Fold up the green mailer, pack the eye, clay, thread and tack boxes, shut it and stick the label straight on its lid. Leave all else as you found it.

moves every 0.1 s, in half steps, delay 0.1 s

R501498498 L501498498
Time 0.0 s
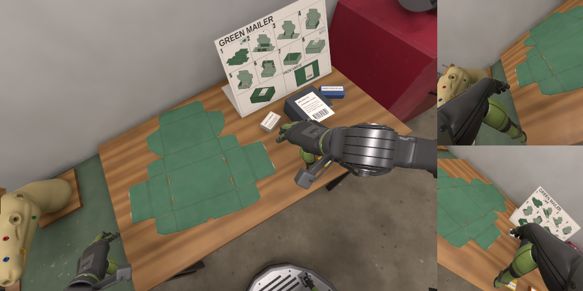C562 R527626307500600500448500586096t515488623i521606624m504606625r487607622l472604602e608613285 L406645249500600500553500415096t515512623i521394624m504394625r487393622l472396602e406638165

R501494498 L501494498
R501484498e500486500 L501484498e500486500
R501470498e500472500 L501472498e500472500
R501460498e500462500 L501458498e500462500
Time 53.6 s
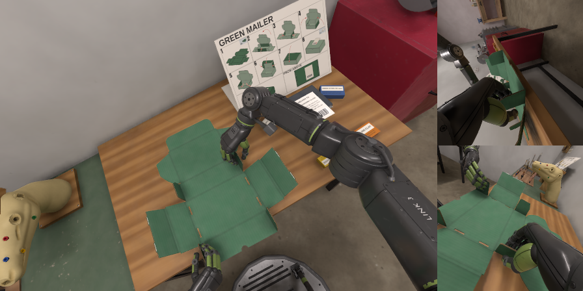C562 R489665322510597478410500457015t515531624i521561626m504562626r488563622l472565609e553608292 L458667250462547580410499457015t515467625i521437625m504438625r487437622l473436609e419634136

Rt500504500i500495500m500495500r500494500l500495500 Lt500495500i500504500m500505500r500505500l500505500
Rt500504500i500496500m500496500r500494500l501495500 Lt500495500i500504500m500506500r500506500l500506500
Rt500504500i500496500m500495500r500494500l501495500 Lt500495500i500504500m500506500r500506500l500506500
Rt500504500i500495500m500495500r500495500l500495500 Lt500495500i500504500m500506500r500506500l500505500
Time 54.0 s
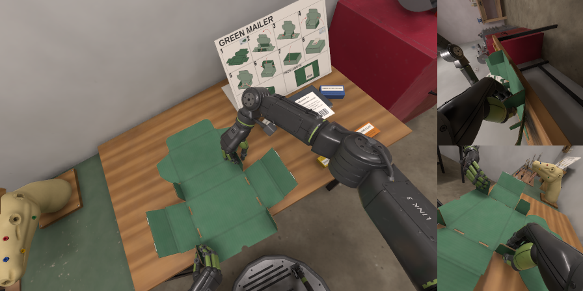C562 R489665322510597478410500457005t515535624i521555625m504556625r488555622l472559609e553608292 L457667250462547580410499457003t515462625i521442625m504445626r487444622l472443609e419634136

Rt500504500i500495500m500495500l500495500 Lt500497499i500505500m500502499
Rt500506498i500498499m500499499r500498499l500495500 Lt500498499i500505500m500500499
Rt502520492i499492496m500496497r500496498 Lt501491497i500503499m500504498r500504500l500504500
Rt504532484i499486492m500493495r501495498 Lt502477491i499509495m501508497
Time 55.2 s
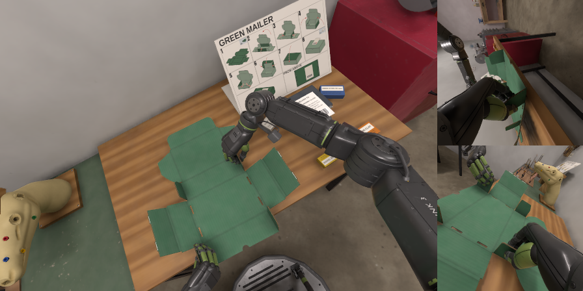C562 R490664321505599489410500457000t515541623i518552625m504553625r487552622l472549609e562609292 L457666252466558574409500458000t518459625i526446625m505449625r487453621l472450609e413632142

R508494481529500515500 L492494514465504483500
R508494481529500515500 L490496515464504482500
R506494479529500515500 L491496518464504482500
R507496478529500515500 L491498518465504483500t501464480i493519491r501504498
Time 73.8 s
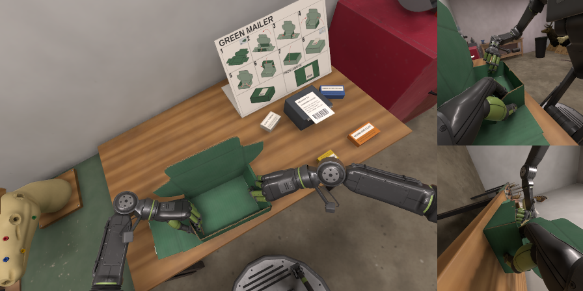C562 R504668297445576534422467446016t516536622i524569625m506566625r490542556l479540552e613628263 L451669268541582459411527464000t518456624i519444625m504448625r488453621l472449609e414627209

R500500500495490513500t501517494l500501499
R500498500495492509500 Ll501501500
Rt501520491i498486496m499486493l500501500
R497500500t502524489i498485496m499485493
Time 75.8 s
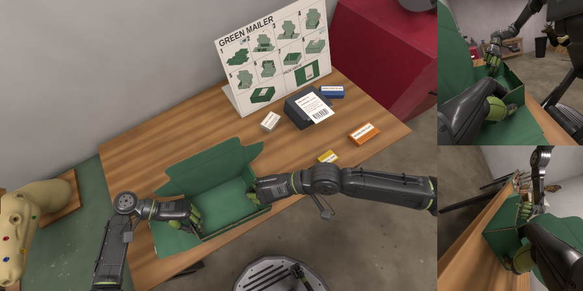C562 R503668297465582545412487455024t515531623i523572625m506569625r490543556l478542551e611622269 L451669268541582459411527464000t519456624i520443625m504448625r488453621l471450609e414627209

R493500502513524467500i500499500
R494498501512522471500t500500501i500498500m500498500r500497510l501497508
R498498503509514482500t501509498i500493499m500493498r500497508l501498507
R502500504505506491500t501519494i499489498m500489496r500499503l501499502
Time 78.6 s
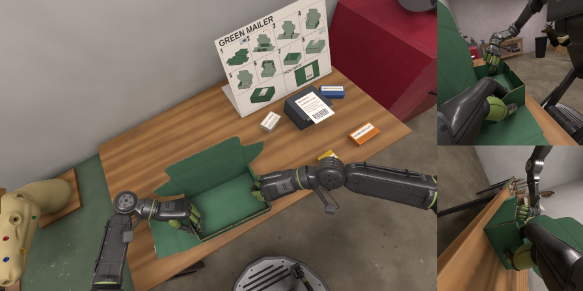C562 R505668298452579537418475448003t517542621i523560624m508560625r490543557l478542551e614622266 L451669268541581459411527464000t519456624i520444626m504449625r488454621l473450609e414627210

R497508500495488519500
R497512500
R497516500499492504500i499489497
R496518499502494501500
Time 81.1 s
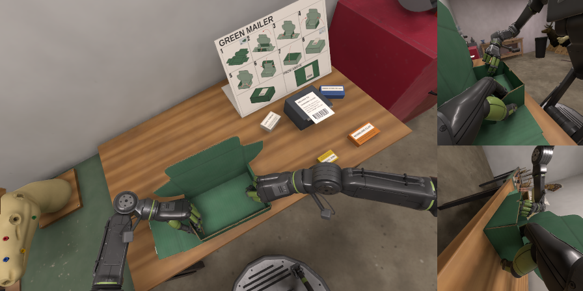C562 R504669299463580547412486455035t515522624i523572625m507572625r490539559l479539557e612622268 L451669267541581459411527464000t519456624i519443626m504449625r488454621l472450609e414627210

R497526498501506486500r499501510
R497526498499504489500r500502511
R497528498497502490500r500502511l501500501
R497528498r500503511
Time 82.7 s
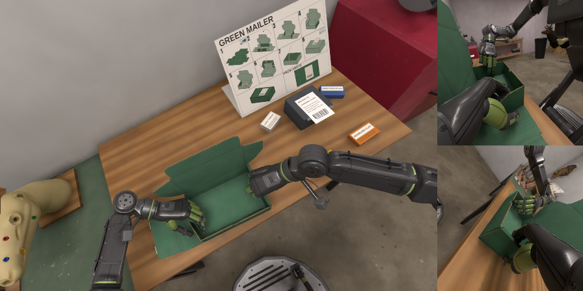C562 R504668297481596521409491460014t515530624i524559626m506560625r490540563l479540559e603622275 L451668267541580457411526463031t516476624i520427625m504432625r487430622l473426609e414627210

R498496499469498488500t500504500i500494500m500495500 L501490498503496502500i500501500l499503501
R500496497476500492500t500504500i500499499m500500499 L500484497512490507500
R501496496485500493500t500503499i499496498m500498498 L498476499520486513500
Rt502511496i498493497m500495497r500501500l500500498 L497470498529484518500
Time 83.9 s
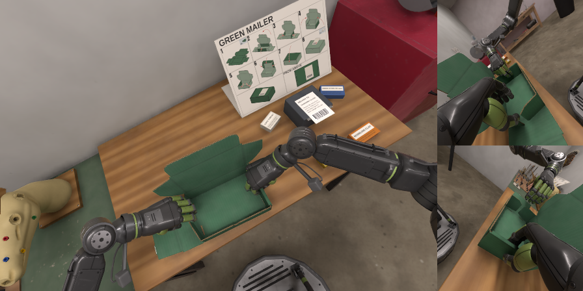C562 R504666296490599497408490462004t515534624i524553625m506554625r490541559l479540554e597622279 L448649272520597512411523460035t515478624i521428626m504429625r488428621l472426609e400621188

hold
Rr499501498l500501498
hold
hold
hold
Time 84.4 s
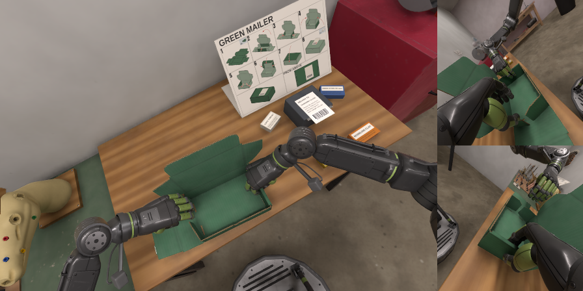C562 R504667297490599497408490462004t515534624i524553625m506554625r490542556l478541552e597622279 L448646272520597514411524461035t515478624i521428626m504429625r488428621l472426609e399620188

L501498498
R504500498
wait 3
Lt500502501i500497501m500499501
Lt500511502i501487502m500491502r500510496l501504499
Lt500523501i502479501m501480502r501523482l504519492
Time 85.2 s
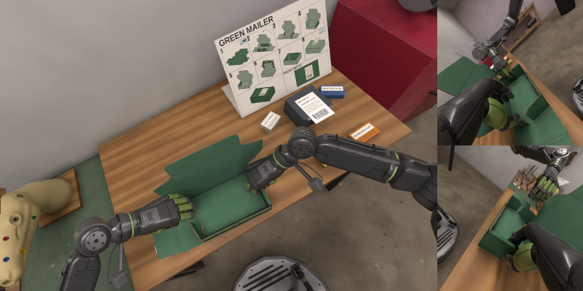C562 R504667296490599497408490462004t515534624i524553625m506554625r490542556l478541552e597621279 L447646272520597514411524461038t515480625i521426626m504428626r488429621l473426609e399620188

Lt500528498i503473498m502472500r502529462l506533475
Lt500522497m502475498r502520453l505528459
Li501488497r501508470l502514462
Ll500501478
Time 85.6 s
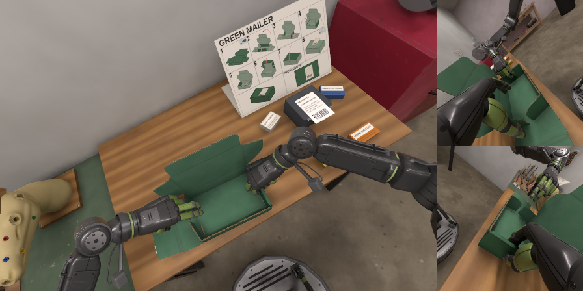C562 R504667296490599497408490462004t515535624i524553625m506554625r490542556l478541552e597621279 L447646272520597514411524461096t515509624i524397625m506397626r490461575l479462574e399620188

Lr500500498
Lt500501500r500500498l500499497
Lr500499496
hold
L500498500503500500500t500492501i500513501m500508500
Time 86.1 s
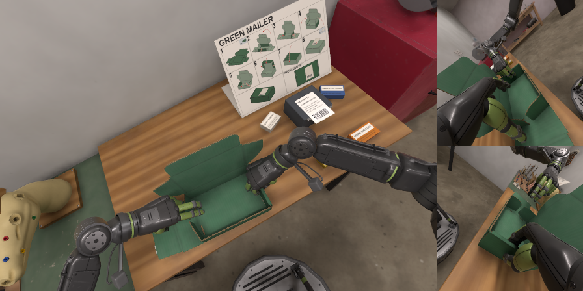C562 R504667296490599497408490462004t515535624i524553625m506554625r490542556l478541552e597621279 L447646272520597514411524461096t515512623i524394624m506394625r490460568l478461560e399620188

L500500503505502497500t500486501i500517501m500512500
L499502504511502493500t500486501i500514501m500512500
L498504506516502490500i500506500m500512500
L497506508518504486500i500506500m500511500
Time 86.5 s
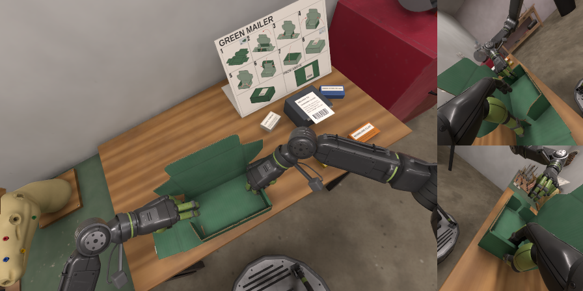C562 R504667296490599497408490462004t515535624i524554625m506554625r490542556l478541552e597621279 L447647273522596518411528463078t515500626i524410625m506405625r490460567l478461559e400621187

L494508511520504485500t500497498m500505500
L496508512521504486500t500501500i500502500
L496508512521504486500t500493500i500505500m500504499r500500498l501500499
L496508512521504486500t500499500i500501500m501500500r500500499l501500500
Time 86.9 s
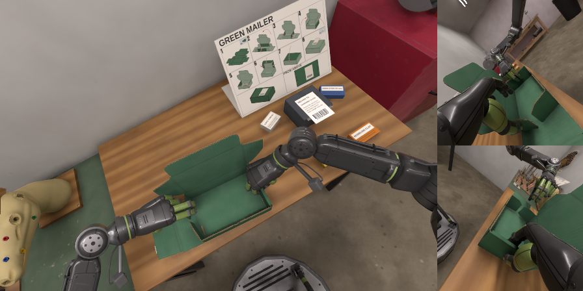C562 R504667296490599497408490462004t515535624i524553625m506554625r490542556l478541552e597621279 L446648276533589531414542470065t515495624i524415625m506414625r490460567l478461559e402626184

L495510509520502485500t500492500i500504500m500503500r500500499l500500499
L498512509517502488500t500499500i500498500m500500501r500500501l500500501
L499518507512502491500
L502522504507502495500m500499500
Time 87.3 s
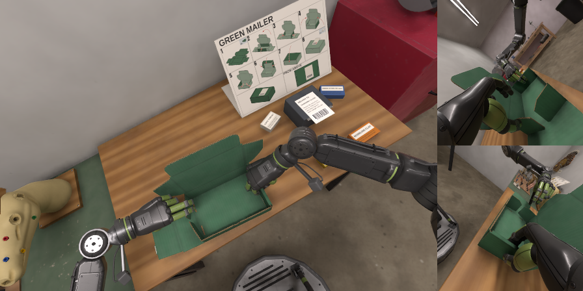C562 R504667296490599497408490462004t515535624i524553625m506554625r490542556l478541552e597621279 L445650279542580542418554479057t515490625i524418625m506417625r490460566l479461559e406631183

L504526501504500498500
L509526502e508508503
Rt503519493m500494497r500501500l500501499 L516522505e507506508
L524516508e509508512
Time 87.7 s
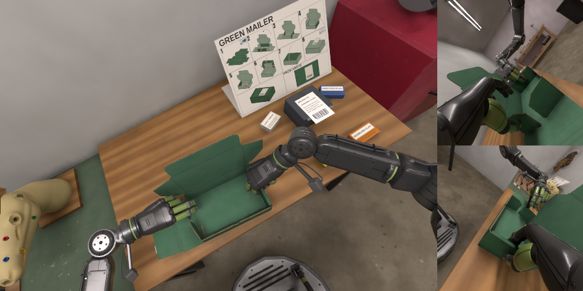C562 R504667296490599497408490462004t515535624i524553625m506554625r490542556l478541552e597621279 L446656280544578545420557481060t515491625i524416625m506416625r490460567l479461560e409634183

L531510512
L531504509
L516498500498500499500
L498498486492500497500
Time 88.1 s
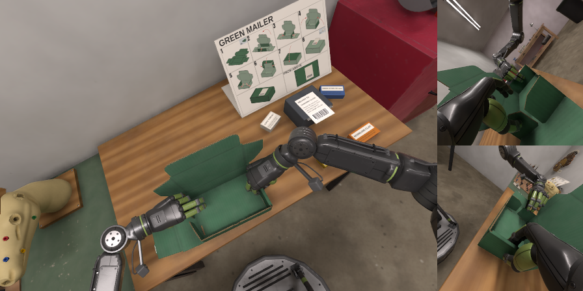C562 R504667297490599497408490462004t515535624i524554626m507554625r490543556l478542551e597622279 L452659283544578545420557481060t515491625i524416625m506416625r490460567l479461560e411636185

L487496467485500493500
L492496455477500490500
L509496453471500488500
L526498464473502489500
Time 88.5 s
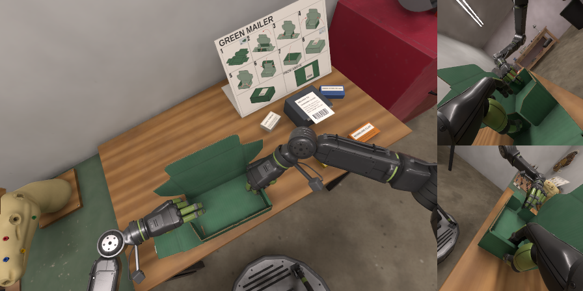C562 R504667297490599497408490462004t515535624i524554626m507554625r490543556l478542551e597622279 L451659277548580537423558475060t515491625i524416625m506416625r490460567l479461560e409635182

L534498483481502492500
L529496495491500495500
L510492497
L491486493
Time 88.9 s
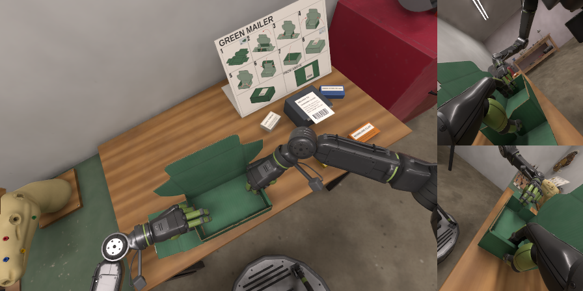C562 R504667297490599497408490462004t515535624i524554626m507554625r490543556l478542551e597622279 L457659272553581525426559467060t515491625i524416625m506416625r490460567l479461560e409635181

L473472486
L467460484
L473458486499500502500e479474491
L485464490e482478496
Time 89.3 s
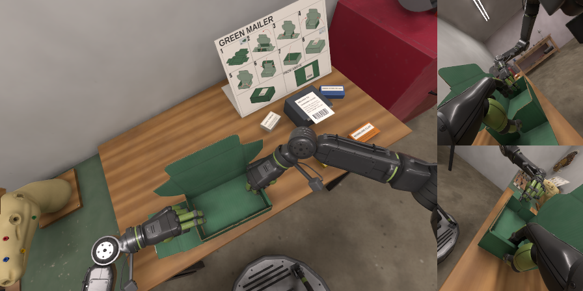C562 R504667296490599497408490462004t515535624i524554626m507554625r490543556l478542551e597622279 L452653269553581525426559467060t515491625i524416625m506416625r490460567l479461560e406632178

L494478495
hold
hold
hold
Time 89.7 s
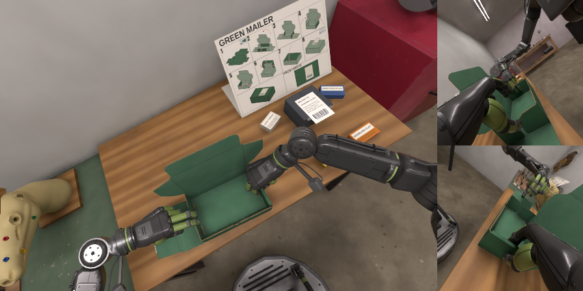C562 R504667296490599497408490462004t515535624i524554626m507554625r490543556l478542551e597622279 L450649268553581524426558467060t515491625i524416625m506416625r490460567l479461560e404629178

L479498494501500498500
L456496488
L432496480500500497500
L416498475501500496500
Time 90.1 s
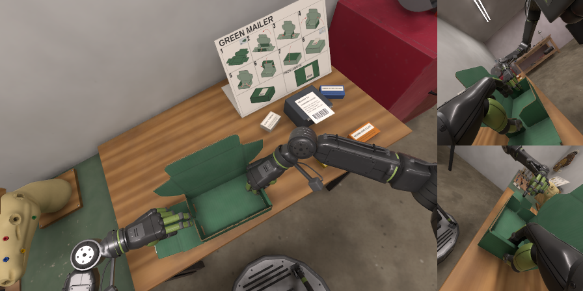C562 R504667296490599497408490462004t515535624i524554626m507554625r490543556l478542551e597622279 L444648267554581525426559467060t515491625i524416625m506416625r490460567l479461560e403628177

L413504475
L416514477501500498500e490486497
L438530482501500498500e496494505
L461542488
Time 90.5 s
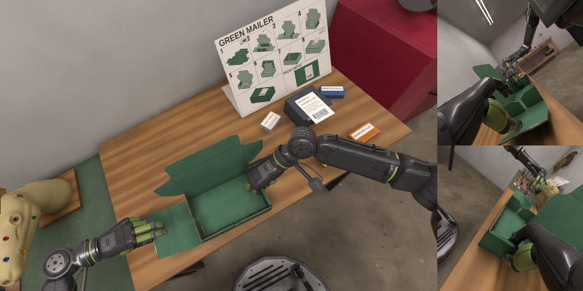C562 R504667296490599497408490462004t515535624i524554626m507554625r490543556l478542551e597622279 L425651262555579526428561467060t515491625i524416625m506416625r490460567l479461560e401626174

L490544497
L512536504
L531512512
L542486515
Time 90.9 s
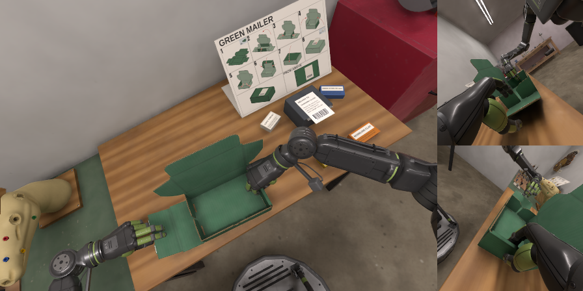C562 R504667296490599497408490462004t515535624i524554626m507554625r490543556l478542551e597621279 L424659262556579526428561467060t515491625i524416625m506416625r490460567l479461560e403628176

L549460518
L552444521
Rt504520493i497489496m499494498 L557440524500500503500
L564444525498500506500e492488519
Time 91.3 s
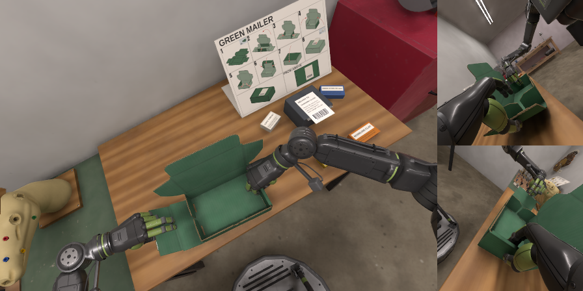C562 R504667296490599497408490462004t515535624i524554626m507554625r490543556l478542551e597621279 L434651266555579525428561467061t515491625i524416625m506416625r490460567l479461560e403628177

L572454528497500508500t500499500e493488528
L575464531495500509500
L581478533496500512500
L581488533495500513500
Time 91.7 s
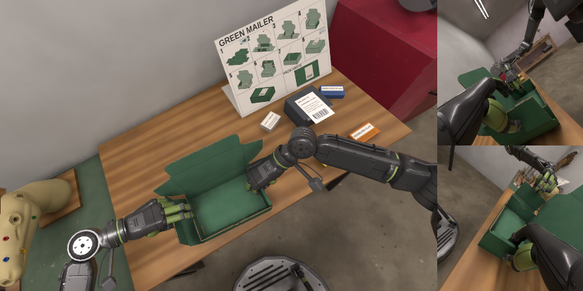C562 R504666297490599497408490462004t515535624i524554626m506554625r490543556l478542551e597622279 L449642273550584523424555466061t515491625i524416625m506416625r490460567l479461560e402626182

L567498527497500510500
L546504519497498508500
L510498500t500498500
L473488486501500498500
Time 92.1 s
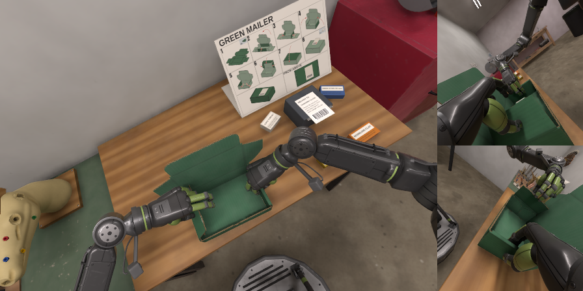C562 R504667297490599497408490462004t515535624i524554626m506555625r490543556l478542551e597622279 L461642278543588520420548463061t515491625i524416625m506416625r490460567l479461560e404627191

L441484472504500495500
L420484463503500492500
L414488461504500488500e481484452
L419492464505500487500
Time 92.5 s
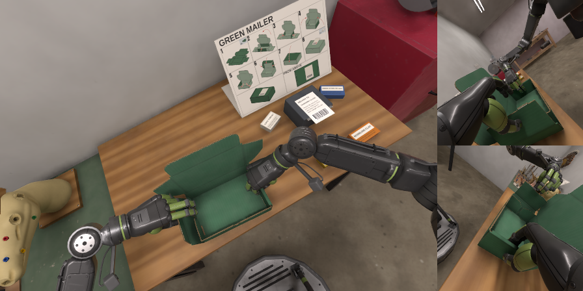C562 R504666297490599497408490462004t515535624i524554626m506555625r490543556l478542551e597621279 L448639272547586522422552464060t515490625i524416625m506416625r490460567l479461560e401625185

L434496471505500491500t500500499
L452500477503500492500t500501500
L477500487t500501500
L494500495
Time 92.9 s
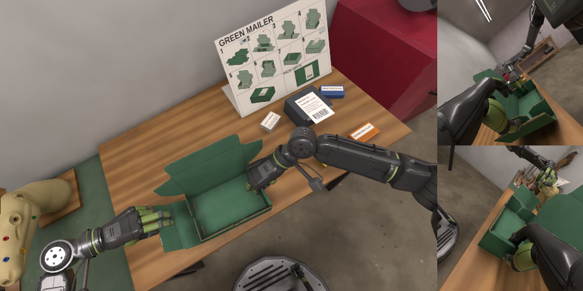C562 R504667297490599497408490462004t515535624i524554626m506555625r490543556l478542551e597621279 L435639267553581525426559466060t515491624i524416625m506416625r490460567l479461560e399623177

hold
hold
L485506490502500497500
L465516483505500491500
L446526475507500485500
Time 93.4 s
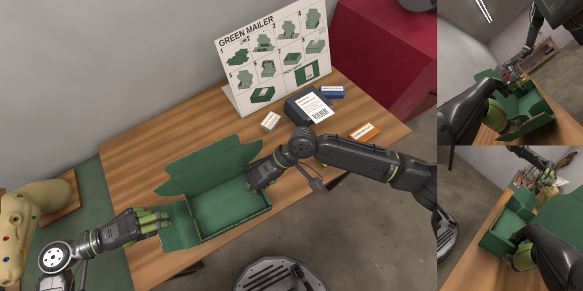C562 R504666297490599497408490462004t515535624i524554626m506555625r490543556l478542551e597621279 L433639266554580525427559467060t515491624i524416625m506416625r490460567l479461560e399623176

L437536471509500482500
L443546473509500479500
L455554480510502477500
L476556489509502479500
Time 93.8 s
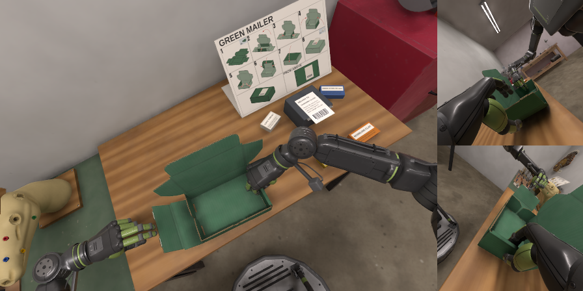C562 R504666296490599497408490462004t515535624i524554626m506554625r490543556l478542551e597621279 L421647260564571530436571470060t515491624i524416625m506416625r490460567l479461560e402627174

L495554496508500483500e519522528
L516540505506500489500
L531524512503500492500
L546506519502500494500
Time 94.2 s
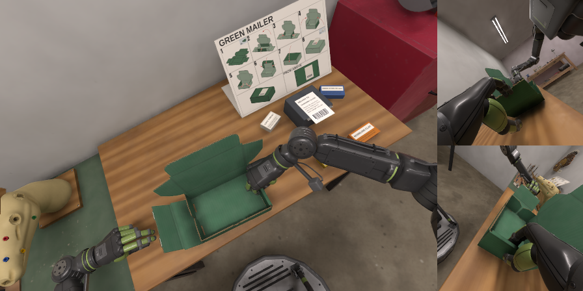C562 R504667296490599497408490462004t515535624i524554626m506554625r490543556l478542551e597621279 L419658260573560534446580475060t515491624i524416625m506416625r490460567l479461560e406632180

L556494523502500497500
L564488525501500498500
L570484527
L572484528501500498500e512512504
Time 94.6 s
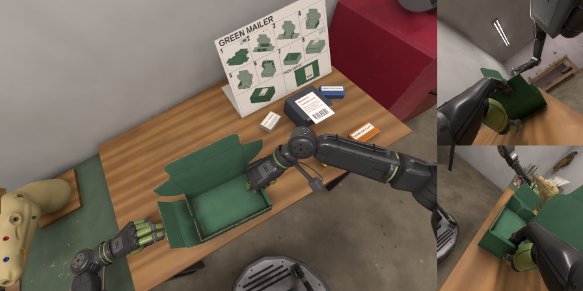C562 R504666297490599497408490462004t515535624i524554626m506555625r490543556l478542551e597621279 L430658265575557535448582477060t515491624i524416625m506416625r490460567l479461560e410636180

L569488529
L563496527500500500500
L556506523
L542514518499500504500
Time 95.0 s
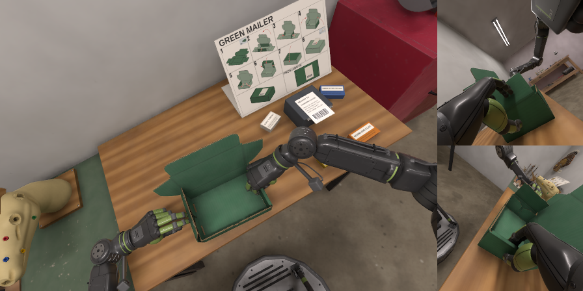C562 R504666297490599497408490462004t515535624i524554626m506555625r490543556l478542551e597621279 L445656271575556534449583477060t515491624i524416625m506416625r490460567l479461560e413639182

L531516512495500509500t500495500i500505500m500505500
L521514506493500515500
L513510503491500521500t500495500i500505500m500501501
Rt503519493i497488495 L507504501489500524500t500496500i500501500m500498501
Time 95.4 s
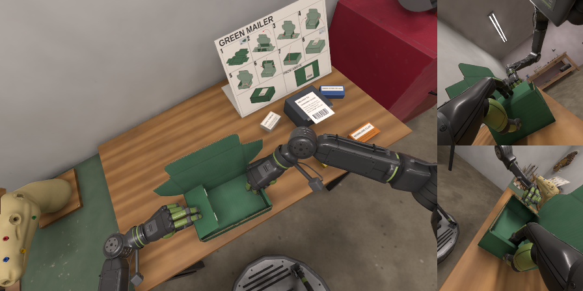C562 R504666297490599497408490462004t515535624i524554626m506555625r490543556l478542551e597621279 L452659274572561533444579475053t515487624i524419625m506419625r490460567l479461560e415640183

L506502502487500526500i500502500m500502500r500500499
L504504501489500527500t500495499i500503500m500504499r500500498l500500499
L503506500489500527500t500494499i500505500m500506499r500500497l500500498e475474503
L501508498492498527500
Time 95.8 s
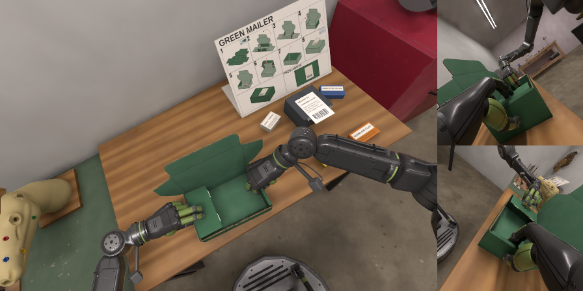C562 R504666297490599497408490462004t515535624i525553626m506554625r490543556l478542551e597621279 L453661275559576527431565469048t515483624i524421625m506420625r490460566l479461559e411636183

L501510498498498529500t500496500i500505500m500505500r500499498l501500498
L500510497508496532500t500497500i499505500m500504500
L500512497520496536500t500497500i499505500m500504500
L500516497528494539500t500497500i499505500m500504500
